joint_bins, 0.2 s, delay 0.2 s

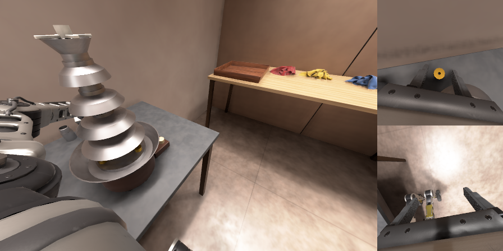R joints 128 66 -111 109 -71 98 -138, 388 -309 254, 0 0 -100, 0 -100 0, 110. L joints 54 82 -86 41 -91 29 33, 338 834 26, 30 57 -77, 89 -47 0, 55. Torso joints 300. Base. Head 31 38. Camera 114 45 466, 67 41 -61, 52 -85 0

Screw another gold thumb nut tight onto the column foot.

128 128 128 128 128 128 128 255 128 128 128 128 128 128 128 127 128 128 128 128 128 128
